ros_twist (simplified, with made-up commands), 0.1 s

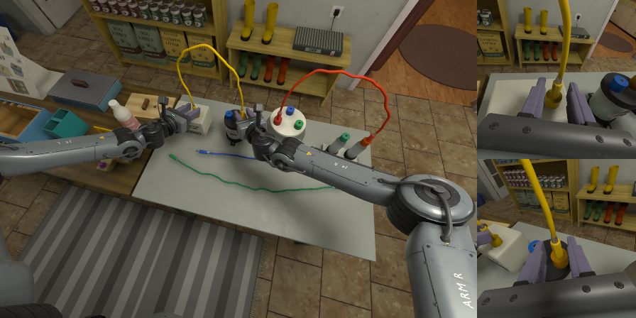R 662 115 167, 78 51 -37, 55 -84 0, 35. L 647 312 151, 90 -24 -37, -26 -97 0, 35. Base. Camera 219 15 736, 41 11 -91, 25 -97 0

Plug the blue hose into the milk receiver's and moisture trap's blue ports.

right_twist: {linear: {x: -0.006, y: -0.007, z: -0.003}, angular: {x: 0.00, y: 0.00, z: 0.00}}
right_gripper: {position: 0.035}
left_twist: {linear: {x: 0.000, y: 0.000, z: 0.000}, angular: {x: 0.00, y: 0.00, z: 0.00}}
left_gripper: {position: 0.035}
cmd_vel: {linear: {x: 0.000, y: 0.000}, angular: {z: 0.00}}
